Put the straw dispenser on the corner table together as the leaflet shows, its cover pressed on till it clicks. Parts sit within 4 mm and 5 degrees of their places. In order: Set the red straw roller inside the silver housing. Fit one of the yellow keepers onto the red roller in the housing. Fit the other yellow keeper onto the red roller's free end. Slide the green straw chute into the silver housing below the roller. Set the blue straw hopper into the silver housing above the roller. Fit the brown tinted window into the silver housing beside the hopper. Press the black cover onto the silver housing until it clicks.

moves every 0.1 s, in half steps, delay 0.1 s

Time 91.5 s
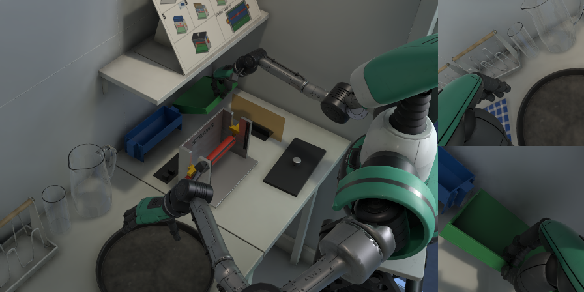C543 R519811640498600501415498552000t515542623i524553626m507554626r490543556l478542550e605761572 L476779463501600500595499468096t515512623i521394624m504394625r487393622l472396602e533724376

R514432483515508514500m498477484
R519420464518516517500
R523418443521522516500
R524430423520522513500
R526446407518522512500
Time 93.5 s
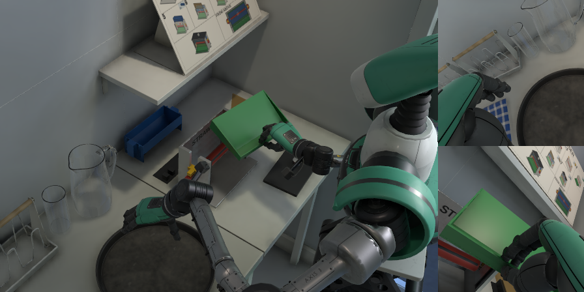C543 R553792559463575554447435554000t515541623i524553626m506554626r490543556l478542550e670767529 L476779463501600500595499468096t515512623i521394624m504394625r487393622l472396602e533724376

R558560440490474493500
R539570456484478485500
R516576468479482477500t505529486i494477487m499478484
R494580472478486476500
R482580473478488478500
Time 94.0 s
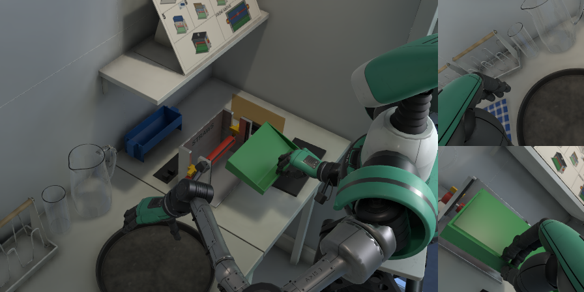C543 R564808545459583538431445547000t515541623i524553625m506553625r490543556l478542550e681756536 L476778463500600500595500468096t515512623i521394624m504394625r487393622l472396602e533724376

R477568480484492485500
R479552491488496490500
R486536500
R491524503497498498500
R494512501
